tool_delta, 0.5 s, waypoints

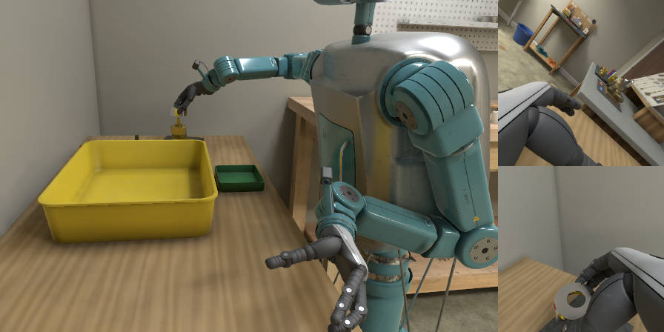R -230 252 1305, -61 77 -20, -32 0 95, 53, tips 15 12 124, 21 80 125, 4 80 126. L 84 312 420, -78 13 -61, -62 -17 76, 96, tips 15 12 123, 21 -106 124, 4 -106 125. Base. Camera 390, 1 33 95, 100 -4 0

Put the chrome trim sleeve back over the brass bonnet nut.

R487500515500497499485t501516498i500490499m500493499 L500500500 B500500500
